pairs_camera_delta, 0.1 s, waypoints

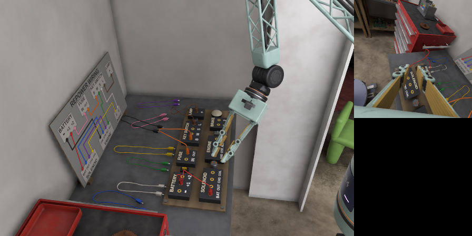R 165 134 1155, -50 87 7, -80 -49 36, 29. Base. Camera 1027, -6 -79 -61

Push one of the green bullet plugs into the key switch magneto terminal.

position x=-21 y=-21 z=-4 rotation rx=+15.7 ry=-0.7 rz=-9.2 | base forward=+0 left=+0 turn_left=+0.0
